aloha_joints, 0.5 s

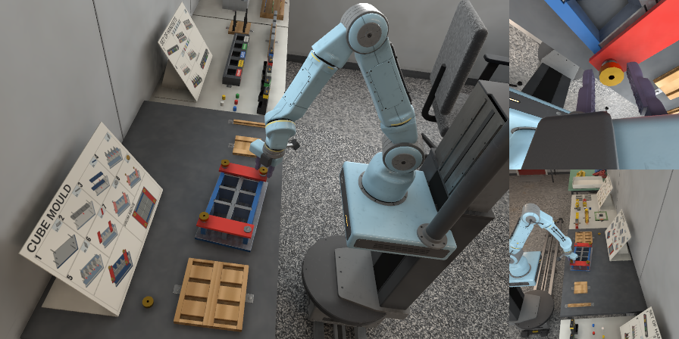R joints 9 29 17 129 -21 25 -40, 455 47 96, 5 6 -100, 81 -59 1, 38. Torso joints 515. Base. Camera 511 857 928, -1 -70 -71, -99 -8 10
[0.152, 0.498, 0.304, 2.245, -0.369, 0.433, -0.700, 0.53, 0.515, 0.000, 0.000, 0.000]

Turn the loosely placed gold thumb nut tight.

[0.331, 0.540, 0.507, 2.225, -0.698, 0.575, -1.482, 0.53, 0.515, 0.000, 0.000, 0.000]
